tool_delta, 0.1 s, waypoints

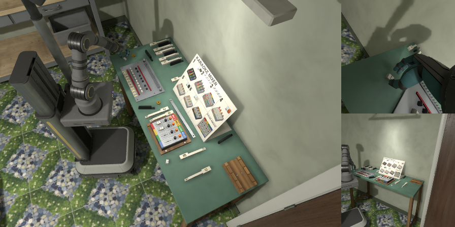R -316 1211 1196, 0 100 0, 75 0 67, 25, tips 13 21 104, 20 58 106, 5 59 106. Base. Camera 1247, 1 86 51, 100 -1 0

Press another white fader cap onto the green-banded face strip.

R499500521499499500501t500500500i499501499m500500500 B500501500
